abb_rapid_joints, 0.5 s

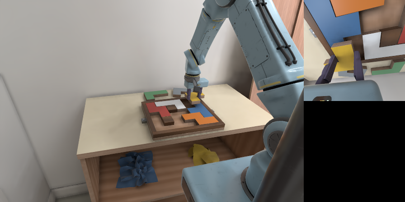R joints -9 38 -7 109 -2 39 -14, 547 39 71, 0 0 -100, -3 100 0, 43. Torso joints 506. Base. Camera -167 383 486, 85 -19 -49, -22 -98 0
MoveAbsJ [-9.3,38.1,-6.6,109.1,-2.1,38.6,-14.1], vmax, fine, tool0;
g_MoveTo 42.6;
Set_torso [505.6];
Set_base [0.0,0.0,0.0];

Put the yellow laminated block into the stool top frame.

MoveAbsJ [-12.0,38.8,-6.6,108.8,-1.3,37.9,-11.2], vmax, fine, tool0;
g_MoveTo 29.8;
Set_base [0.0,0.3,0.0];
